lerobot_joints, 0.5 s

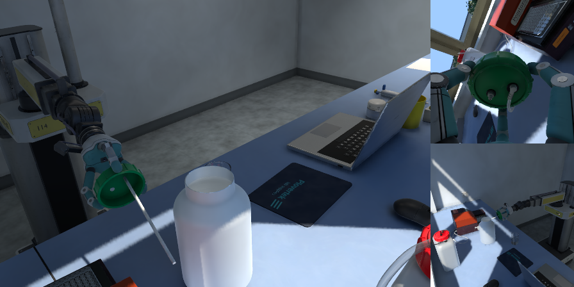R joints 5 61 34 -15 -16 -165, 817 -83 172, 95 -15 -26, -26 4 -96, 90, tips 0 -55 146, 44 26 146, -46 27 146. Torso joints 657. Camera 1446 -327 593, -69 55 -47, 65 76 -7
{"j1.pos": 4.9, "j2.pos": 60.6, "j3.pos": 34.2, "j4.pos": -14.9, "j5.pos": -15.8, "j6.pos": -164.7, "grip.pos": 64, "thumb_x.pos": 0.0, "thumb_y.pos": -55.4, "thumb_z.pos": 146.0, "index_x.pos": 43.7, "index_y.pos": 26.1, "index_z.pos": 146.2, "middle_x.pos": -45.5, "middle_y.pos": 27.3, "middle_z.pos": 146.3, "t1.pos": 656.5}

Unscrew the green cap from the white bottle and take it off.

{"j1.pos": 4.9, "j2.pos": 60.2, "j3.pos": 33.8, "j4.pos": -15.7, "j5.pos": -15.2, "j6.pos": -163.9, "grip.pos": 53, "thumb_x.pos": 0.0, "thumb_y.pos": -12.6, "thumb_z.pos": 135.0, "index_x.pos": -9.0, "index_y.pos": -4.2, "index_z.pos": 119.2, "middle_x.pos": 7.2, "middle_y.pos": -4.1, "middle_z.pos": 120.3, "t1.pos": 598.6}
